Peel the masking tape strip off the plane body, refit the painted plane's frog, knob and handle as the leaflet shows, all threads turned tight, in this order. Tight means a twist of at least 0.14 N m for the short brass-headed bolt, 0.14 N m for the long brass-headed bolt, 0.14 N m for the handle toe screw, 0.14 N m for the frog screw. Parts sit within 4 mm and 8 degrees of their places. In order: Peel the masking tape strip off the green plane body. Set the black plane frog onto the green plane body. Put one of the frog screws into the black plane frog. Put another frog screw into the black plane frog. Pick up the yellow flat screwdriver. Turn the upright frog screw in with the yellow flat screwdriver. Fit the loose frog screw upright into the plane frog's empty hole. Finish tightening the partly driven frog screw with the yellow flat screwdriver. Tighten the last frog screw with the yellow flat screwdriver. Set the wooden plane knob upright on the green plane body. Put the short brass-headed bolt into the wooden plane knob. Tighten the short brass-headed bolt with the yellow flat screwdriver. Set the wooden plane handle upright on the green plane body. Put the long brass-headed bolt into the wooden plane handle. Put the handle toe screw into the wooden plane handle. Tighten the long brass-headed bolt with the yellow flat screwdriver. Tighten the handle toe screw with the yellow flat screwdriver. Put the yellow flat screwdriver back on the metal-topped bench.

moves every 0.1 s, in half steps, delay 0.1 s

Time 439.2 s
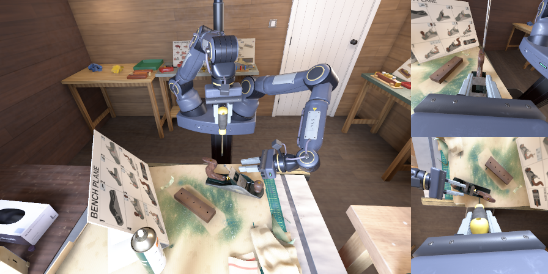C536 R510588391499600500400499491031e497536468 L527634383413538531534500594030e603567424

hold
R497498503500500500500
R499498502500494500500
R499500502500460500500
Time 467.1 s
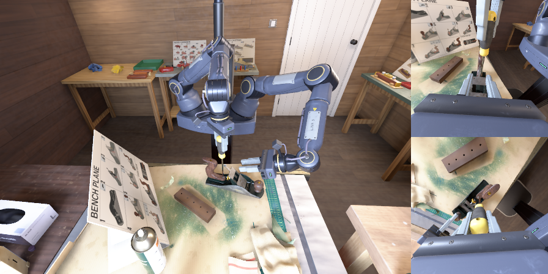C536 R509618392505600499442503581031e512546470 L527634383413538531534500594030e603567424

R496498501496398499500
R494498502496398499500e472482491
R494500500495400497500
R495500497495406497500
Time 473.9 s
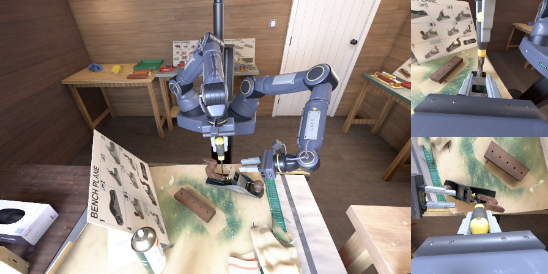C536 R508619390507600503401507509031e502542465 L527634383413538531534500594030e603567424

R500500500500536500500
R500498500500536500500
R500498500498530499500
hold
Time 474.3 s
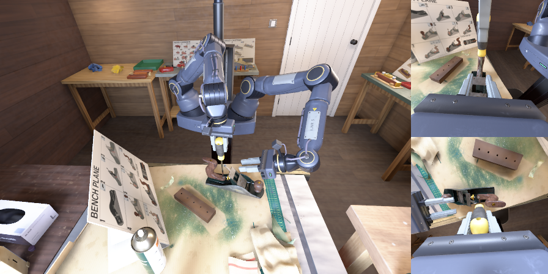C536 R508619390508600504406506534031e503543465 L527634383413538531534500594030e603567424

R500498500496504499500
hold
hold
R499494502498500499500
R499488502
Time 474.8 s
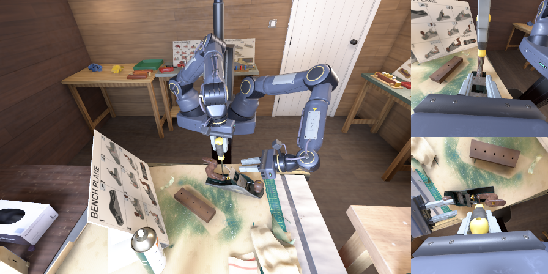C536 R508619390507600503407506538031e504543465 L527634383413538531534500594030e603567424

R498480501496500499500
R499472498
R499458502498498501500
R497444505496498501500
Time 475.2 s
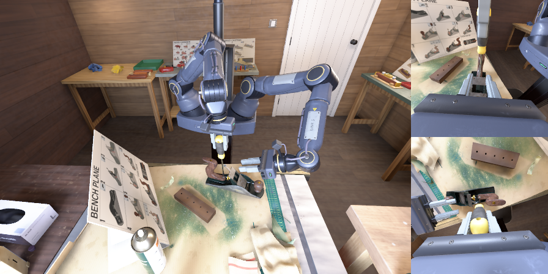C536 R508616390508600501408507538031e503542466 L527634383413538531534500594030e603567424

R498438507496500501500
R498438509497500503500
R498438509497500503500
R498438509497496503500e497490511
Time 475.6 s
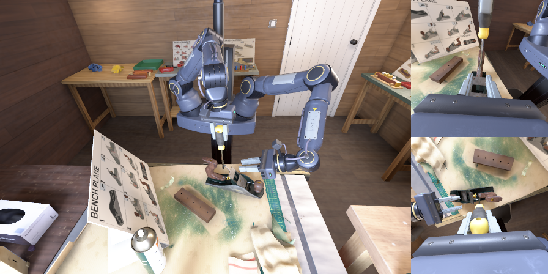C536 R508604390507600499407507537031e501538469 L527634383413538531534500594030e603567424

R500444506497482503500
R503448503499460504500
R506452500500434506500
R510458499500420508500
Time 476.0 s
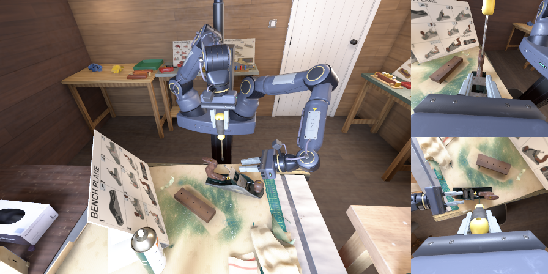C536 R508593391504600498403505524031e500536471 L527634383413538531534500594030e603567424

R506474500499442504500
R502490501501476502500
hold
R499498504
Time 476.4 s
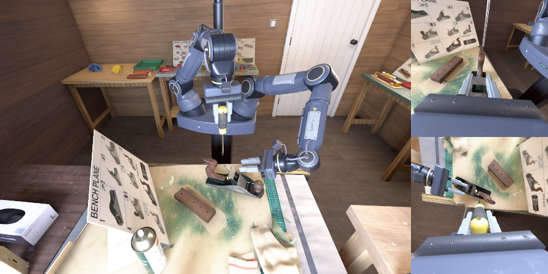C536 R509587390501600499401501485031e497536468 L527634383413538531534500594030e603567424

hold
hold
hold
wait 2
R497502505500460500500e499500498
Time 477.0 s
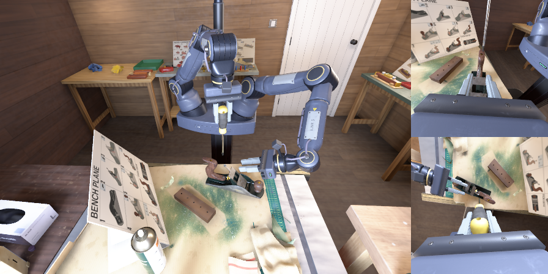C536 R510587390501600499401501485031e497536468 L527634383413538531534500594030e603567424

R497504505500420500500
R499506504500402500500
R499506502500400500500
R497504503499398498500e483498492
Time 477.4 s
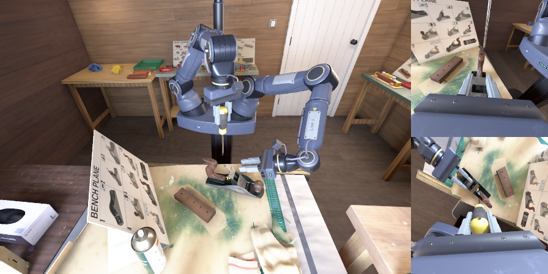C536 R510588391501600500417501444031e495535468 L527634383413538531534500594030e603567424

R497504503499398498500
R497506505500398500500
R499506504498404501500
R499502502498440501500
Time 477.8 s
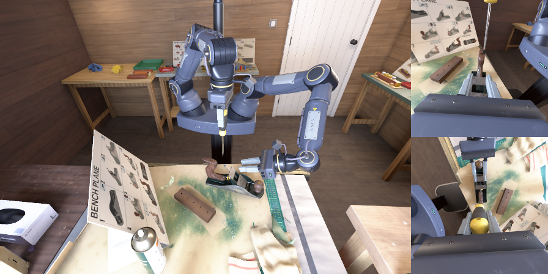C536 R509590391501600501476502403031e491534467 L527634383413538531534500594030e603567424

hold
hold
hold
hold
R497500505500460500500
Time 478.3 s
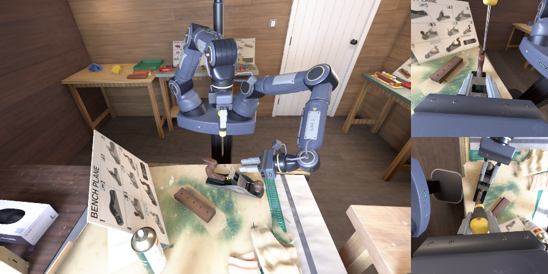C536 R510590391501600501502501400031e490533467 L527634383413538531534500594030e603567424

R497504505500418500500e489500491
R497506503502398499500
R499506502500400500500
R499504502499398498500
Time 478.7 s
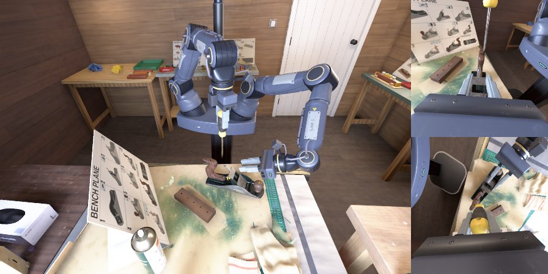C536 R509591391500600502546502411031e488533466 L527634383413538531534500594030e603567424

R499504504499400498500e486500494
R499504502500400500500
R499504502500404500500
R497502503499438498500
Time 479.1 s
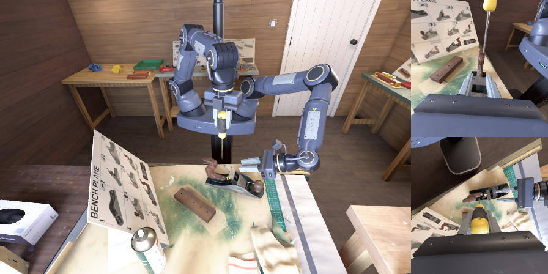C536 R509593391499600502593501463031e484532464 L527634383413538531534500594030e603567424

R497500503
hold
R499498502500500500500
hold
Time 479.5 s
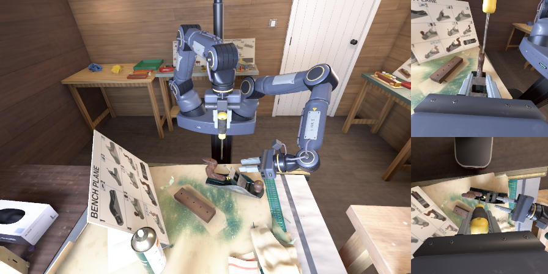C536 R509593391499600501600501490031e482532464 L527634383413538531534500594030e603567424

R499500502
R495512504498500494500
R490528503497500490500
R490540503
R497544503497500497500e504500499
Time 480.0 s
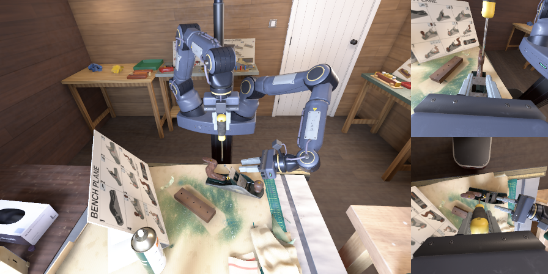C536 R508596391503600501599497490031e480531464 L527634383413538531534500594030e603567424

R501546502
R501546502
R501548502
R501548502
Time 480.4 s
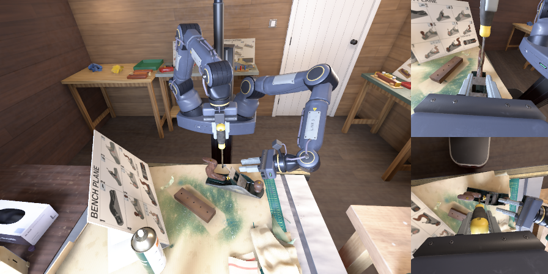C536 R508606391504600499599496490031e481531464 L527634383413538531534500594030e603567424

R501548502
R501544502500500500500
R501528502
hold
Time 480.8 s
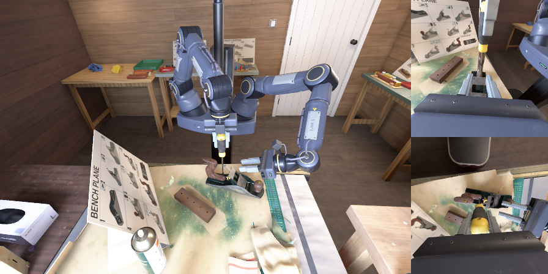C536 R509616390504600499599496490031e482534462 L527634383413538531534500594030e603567424

hold
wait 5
R499498502
R501502502
R501504502
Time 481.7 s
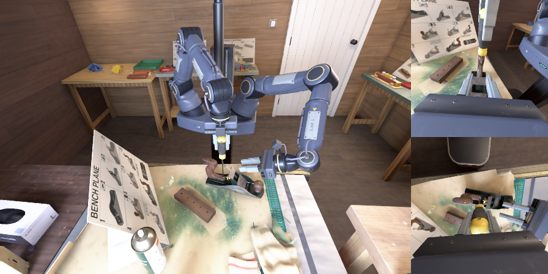C536 R509618390504600500599496490031e482534461 L527634383413538531534500594030e603567424

R499504502
R499502502
R499498502
hold
hold
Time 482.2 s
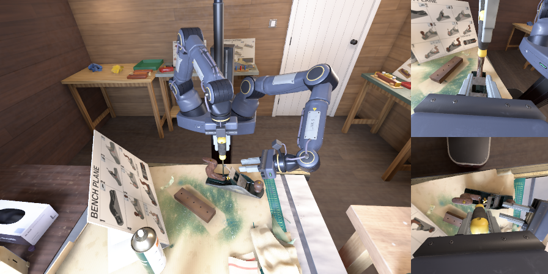C536 R509618390504600500599496490031e482534461 L527634383413538531534500594030e603567424

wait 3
R497500503
R497500505500498500500
hold
R497500505
hold
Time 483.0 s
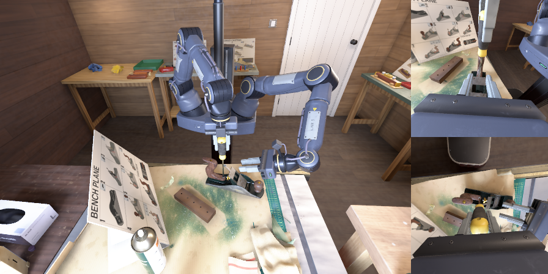C536 R509618390504600499600496491031e482534461 L527634383413538531534500594030e603567424

hold
R497500503504548499500
R497500503506594498500
R499500504506616498500e535508506
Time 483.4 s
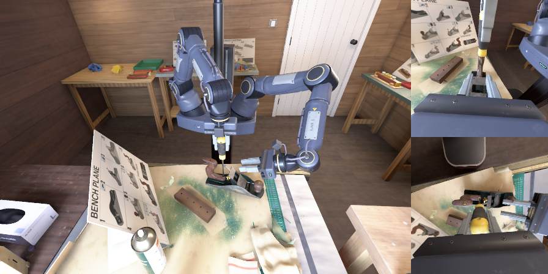C536 R509618390505600499595495470031e482534461 L527634383413538531534500594030e603567424

R501500504508618498500
R501500504508620498500
R501502504508620498500e535512504
R501502504507620496500
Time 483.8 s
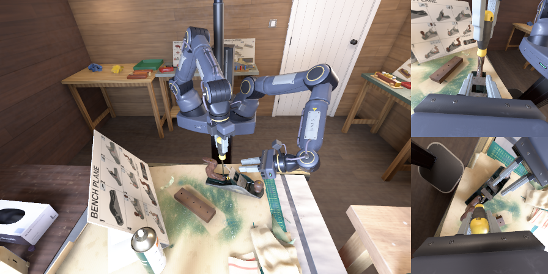C536 R509618390505600499540497409031e488535464 L527634383413538531534500594030e603567424

R501502504507616496500e533514505
R501502504507618496500
R501502504507620496500e535516504
R501502504507618494500
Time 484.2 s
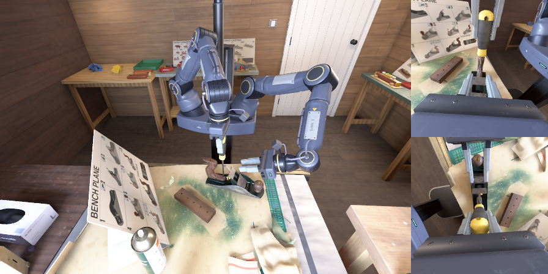C536 R509618390505600498459501409031e495537466 L527634383413538531534500594030e603567424

R499502502505618496500e533518505
R499502502505618496500
R499502502505612496500e532522503
R499502502503574497500
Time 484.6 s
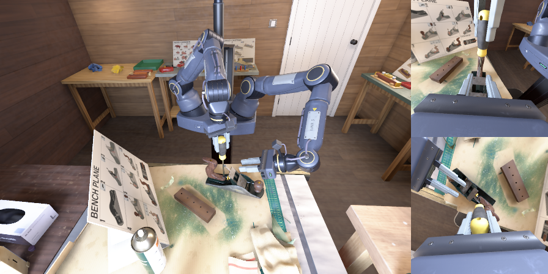C536 R509618390506600497405505470031e502540468 L527634383413538531534500594030e603567424

R499502502502528499500
hold
hold
R499498502
R497494503500496500500
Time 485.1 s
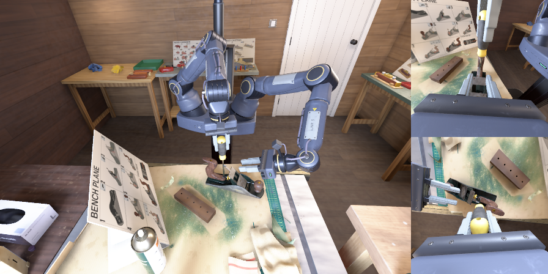C536 R509618390506600497400506492031e505541469 L527634383413538531534500594030e603567424

R492494502501482498500
R490496503502468493500
R490500503503474495500
hold
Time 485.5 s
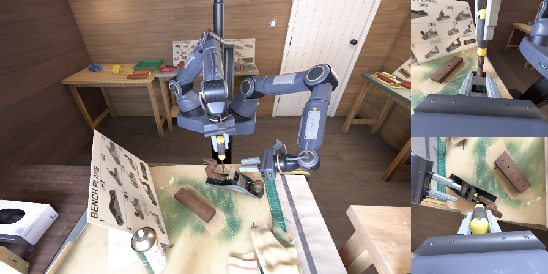C536 R508618390509600499403509478031e502540467 L527634383413538531534500594030e603567424

R499498502500498500500
hold
hold
R495498504
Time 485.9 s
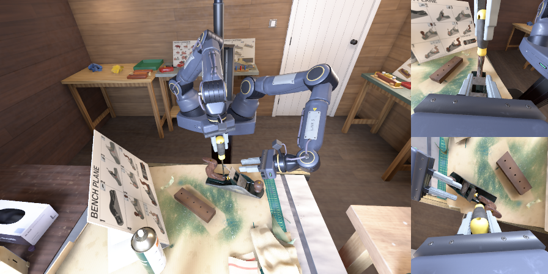C536 R508618390509600500403509476031e501540467 L527634383413538531534500594030e603567424

R492500507
hold
R497500505
R501500502500502500500
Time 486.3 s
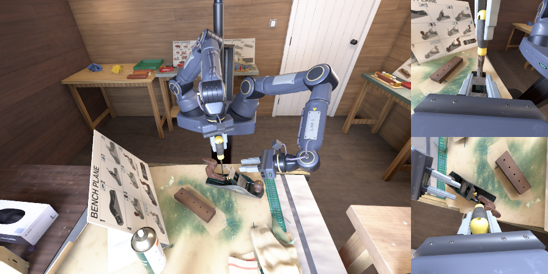C536 R507618391509600500403509476031e501540467 L527634383413538531534500594030e603567424

R500500500500504500500
R498502499500504500500
R498500499500504500500
R498500499498506501500
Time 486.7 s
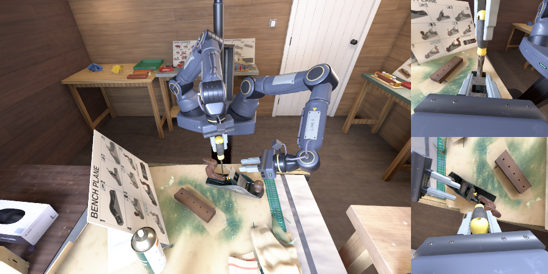C536 R507618390509600500403509478031e501540466 L527634383413538531534500594030e603567424

R499500498498506501500
R499500496498506499500
hold
R499498496498504499500
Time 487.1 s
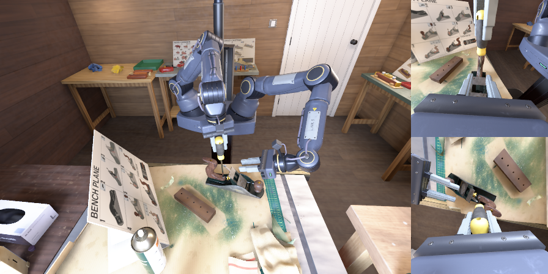C536 R507618390509600501402509482031e501541466 L527634383413538531534500594030e603567424

R499498498498508501500
R499498498498518501500
R498498501498530501500
R499498502498536501500
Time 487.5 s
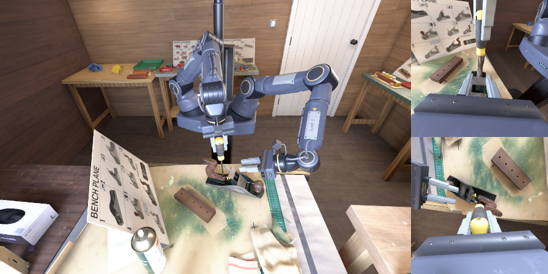C536 R507618389509600501401509491031e501541465 L527634383413538531534500594030e603567424

R499500502498536501500
R499500502500536500500
R497500503500538500500
R499500502501538502500
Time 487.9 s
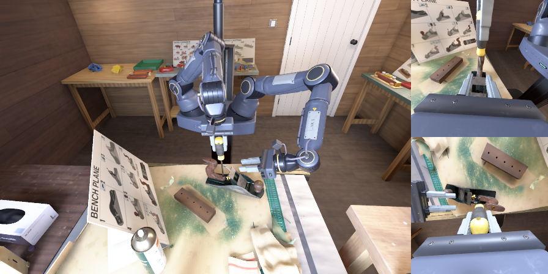C536 R507619390509600501402509517031e503542466 L527634383413538531534500594030e603567424

R499498502501534502500
R496498501500522500500
R496500501498510501500
hold
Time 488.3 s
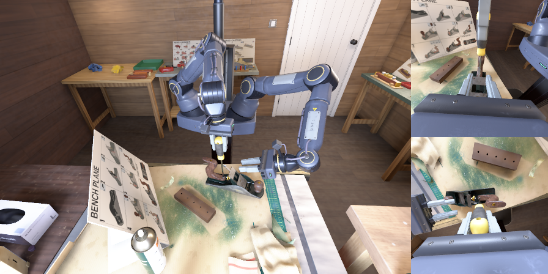C536 R507619390509600500407508535031e504543466 L527634383413538531534500594030e603567424

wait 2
R498502501
R498502501498506501500
R498502501499514502500
R498502501499518502500
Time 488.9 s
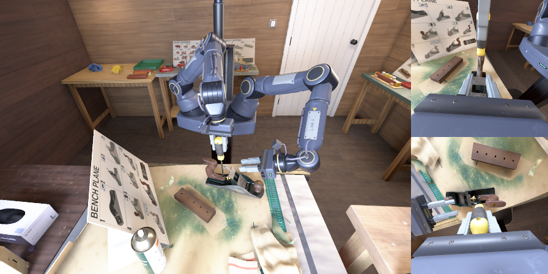C536 R507618390509600500408508537031e504543466 L527634383413538531534500594030e603567424

R499502502499518502500
R496502501498516501500
R496502501498516501500
R498502501501516502500
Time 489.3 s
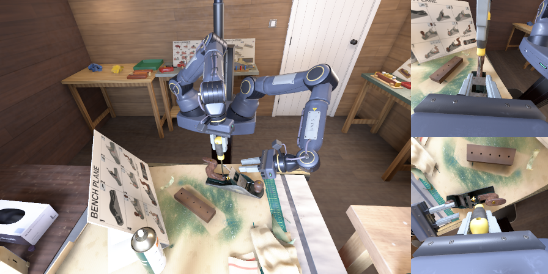C536 R507618390509600500413508548031e505543467 L527634383413538531534500594030e603567424

R498502501501518502500
R499502502499518502500
R497502503498518501500
R499502502501516502500e513510500
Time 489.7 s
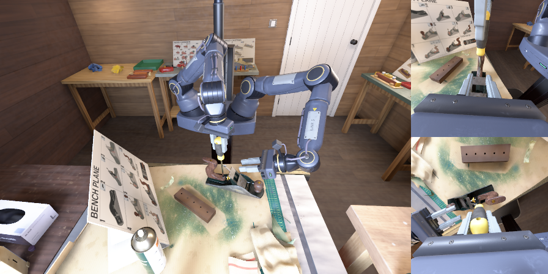C536 R507618390509600500419507558031e505544467 L527634383413538531534500594030e603567424

R498502501501516502500
R499502502501516502500
R497502503500518500500
R497502503500518500500
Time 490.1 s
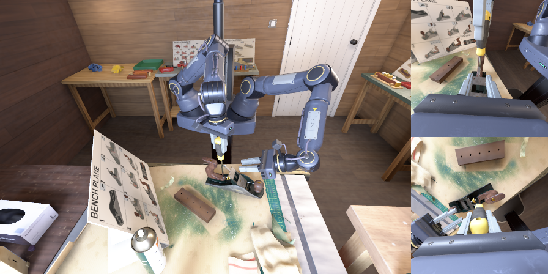C536 R507618390508600500426506567031e507545467 L527634383413538531534500594030e603567424

R497502503501518502500
R499502502501516502500
R499502502501516502500
R497502503501518502500
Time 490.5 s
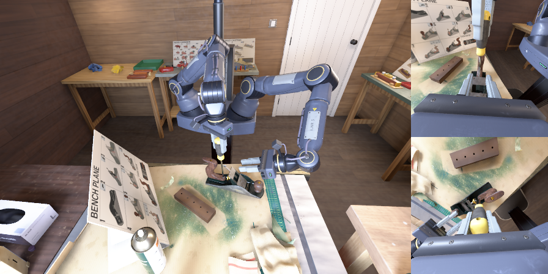C536 R507618390508600500435506576031e507545467 L527634383413538531534500594030e603567424

R497502503501518502500
R497502503501516502500
R499502502501516502500
R499502502501518502500
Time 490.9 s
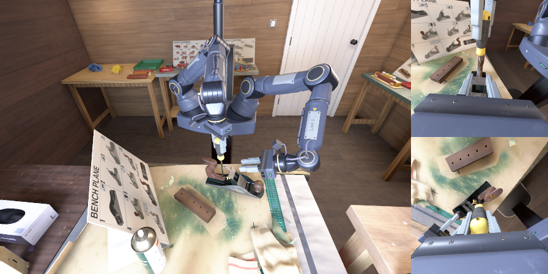C536 R507618390508600500445505583031e508546467 L527634383413538531534500594030e603567424

R497502503501518502500
R497502503500516500500
R497502503500516500500e510512497
R499502502501518502500
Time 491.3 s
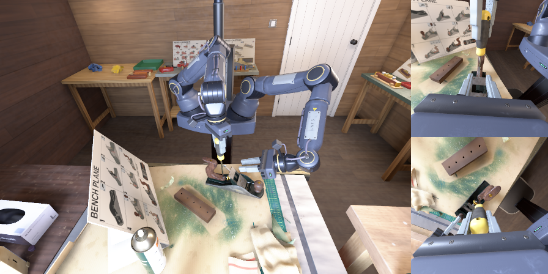C536 R507618390508600500455504589031e509546467 L527634383413538531534500594030e603567424

R499502502501518502500
R499502502501516502500
R499502502502516501500
hold
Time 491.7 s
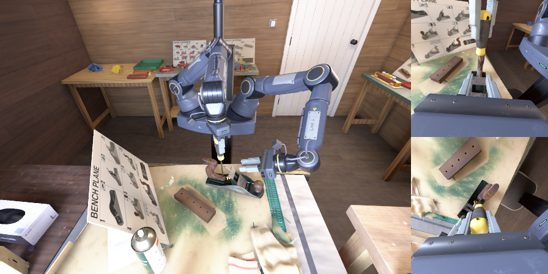C536 R507618390508600500466503594031e510547467 L527634383413538531534500594030e603567424

R497502505500504500500
R497502505
hold
L495498497
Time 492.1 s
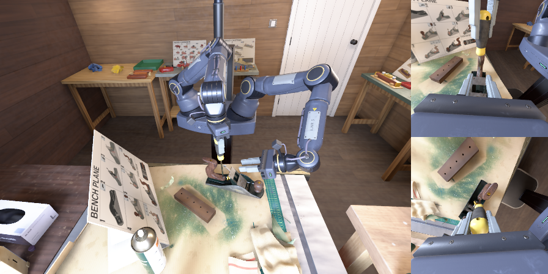C536 R507618390508600500470503595031e510547467 L527634383413538531534500594030e603567424

R501494504499500502500 L480500475e470506477
R504488507499500504500 L464500448e440510459
R507482508499500504500 L450502431499500498500e416514450
R507480510497500505500 L445504429e408522450
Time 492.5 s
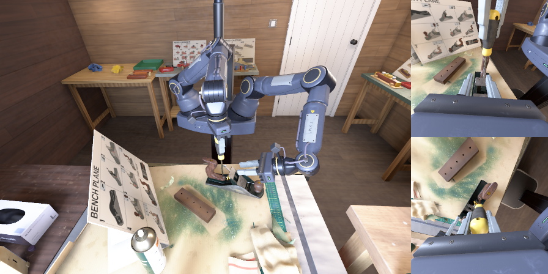C536 R508618390507600499470503595031e511547468 L524635377413537531534500594030e597568420

L436514438e401526454
L430526454498500499500e401528462
L426538482497500497500e423526473
L425548506e444526481
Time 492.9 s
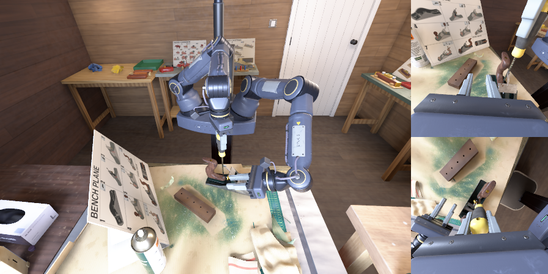C536 R509615391504600498470503595031e512547470 L512638364413539532534500594030e577572410

L429554521499498498500
L433554526
L439550526499500498500
L452540522
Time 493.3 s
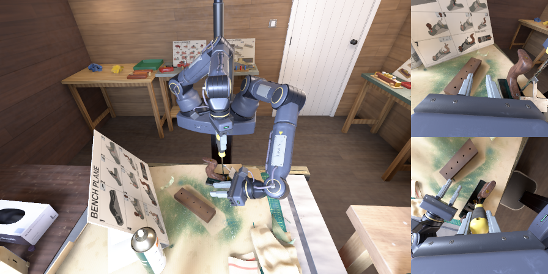C536 R509615391504600498470503595031e512547470 L497648366414540531534500594030e568577407

L471522515
hold
hold
hold
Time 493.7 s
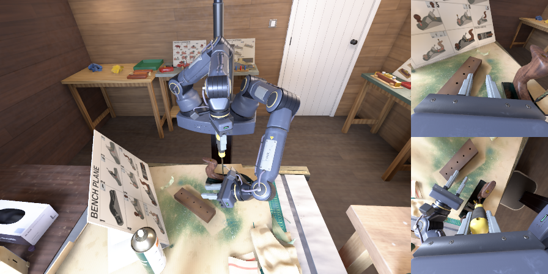C536 R509615391504600498470503595031e512547470 L490654369414541531534500594030e564580406

hold
hold
L499496502
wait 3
L511502501494500485500
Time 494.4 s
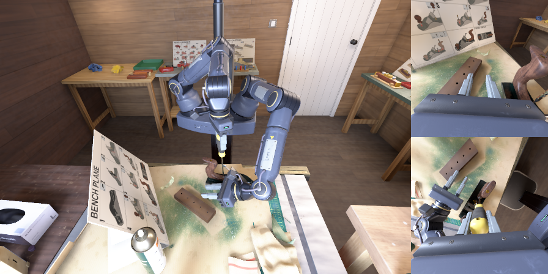C536 R509615391504600498470503595031e512547470 L490654368414541531534500594030e565580406

L525504499487500470500
L533504499485500463500
L533506499485500463500e462440520
L532506497485500465500e448442522
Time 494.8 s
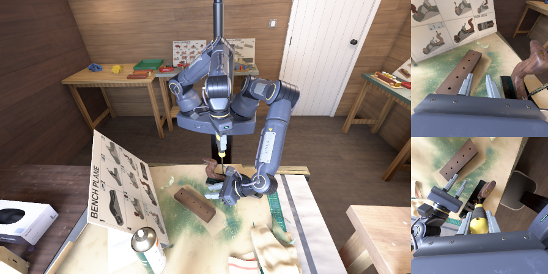C536 R509615391504600498470503595031e512547470 L495655368422556528534500594030e562571408

L530502497486500467500e448450522
L518500499491500478500
hold
L501500502
